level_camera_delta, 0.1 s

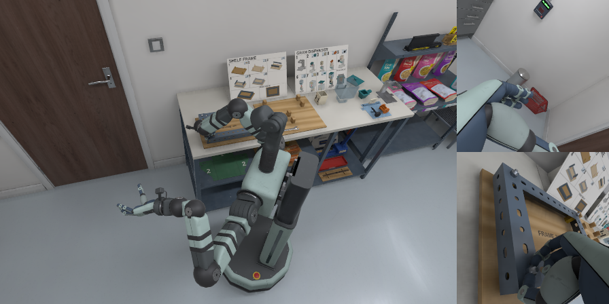R -65 1202 1105, 0 100 0, 51 0 86, 4, tips 11 27 88, 16 50 89, 5 37 54, -8 35 48. L -325 899 519, -71 4 71, 65 -34 68, 81, tips 13 10 103, 18 -89 104, 3 -89 105, -11 -90 102. Base. Camera 2081, 3 77 64, 100 -4 0

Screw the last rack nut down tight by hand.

R502512498499507498496t509508497i501491497m500500500r500500500 L499500501500500500500 B500500500
